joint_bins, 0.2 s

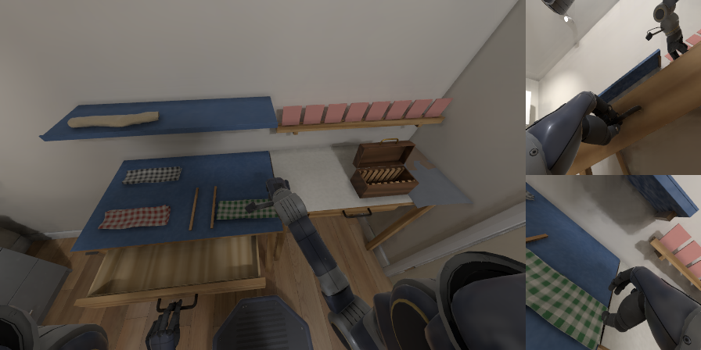R joints 6 6 -32 109 -17 -67 24, 501 -80 870, 25 1 -97, 97 4 25, 41, tips 15 19 124, 23 74 126, 6 74 125, -10 40 66, -22 39 60. L joints -3 -32 20 41 -8 104 13, 198 267 727, 96 0 -27, -27 -1 -96, 0, tips 16 -44 123, 25 -51 126, 5 -46 123, -10 -43 56, -22 -42 51. Torso joints 584. Base. Head -6 49. Camera 120 -7 1442, 65 -7 -76, -10 -100 0

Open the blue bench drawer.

128 131 128 124 130 128 128 109 128 128 128 128 128 128 128 128 128 128 128 128 128 128 128 128 128 128 129 128 125 128 0 128 128 128 128 128 128 128 128 128 128 128 128 128 128 128 128 102 128 128 128 128
